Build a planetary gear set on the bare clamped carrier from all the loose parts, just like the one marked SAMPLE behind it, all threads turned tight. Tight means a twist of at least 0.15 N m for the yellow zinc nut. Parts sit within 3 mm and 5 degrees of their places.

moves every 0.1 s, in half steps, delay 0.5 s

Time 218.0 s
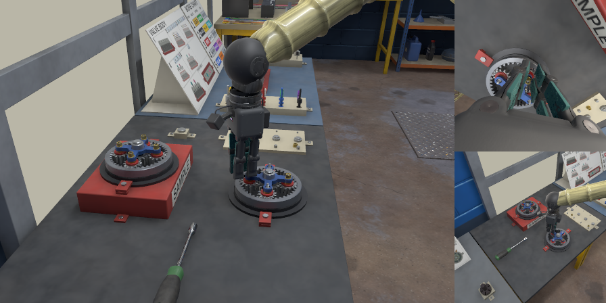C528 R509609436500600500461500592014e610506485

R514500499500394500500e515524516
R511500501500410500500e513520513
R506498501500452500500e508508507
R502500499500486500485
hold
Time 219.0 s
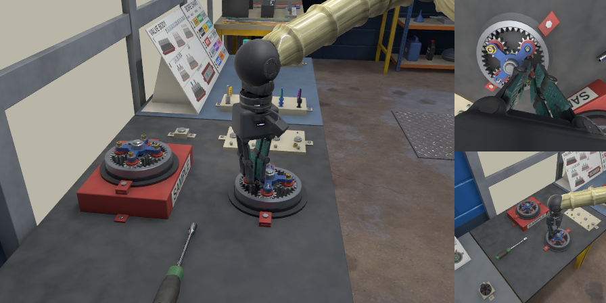C528 R513609434500600500406500466010e614517492

R487500500500604500500e486478486
R487500503500608500500e489476486
R487500506500608500500e489476486
R489500509500608500500e492474483
R490500510500610500500e495472484
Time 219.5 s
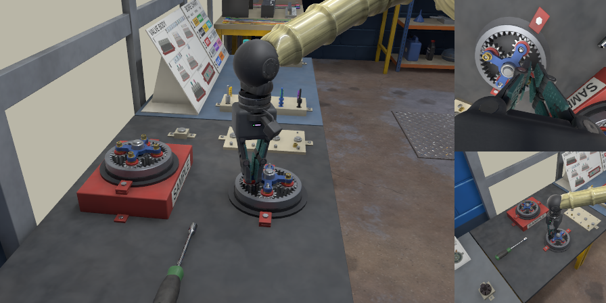C528 R512609434500600500400500492009e614516491

R494500512500610500500e498472484
R497500512500608500500e498470484
R500500513500608500500e499468483
R503500513500608500500e501466482
R504500512502610499500e499466480
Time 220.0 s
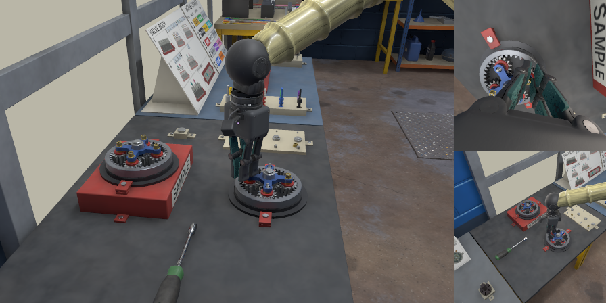C528 R509609435500600499440501580009e610509487

R507500512502610499500e500464477
R509500508502608499500e500460474
R511500507500608500500e500458472
R514500504499610498500e500454467
R514500502499612498500e496452462
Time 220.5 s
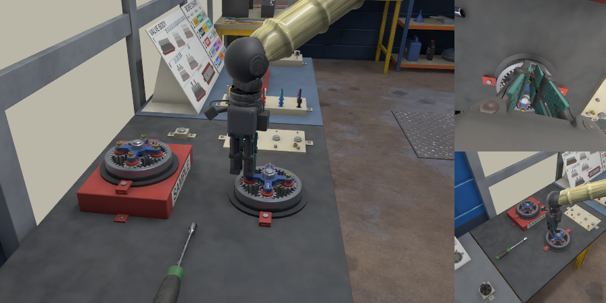C528 R509609439500600499536501593009e610501483

R514498499500614497500e494448457
R515498496500614497500e489446450
R511498494499584498500e491458459
R505498496500540500500e495480478
hold
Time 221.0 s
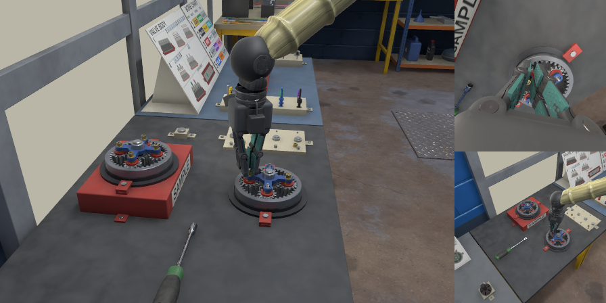C528 R512609441499600499598501518009e611491477

hold
R502498499500500500510
R500498500500500500504
hold
hold
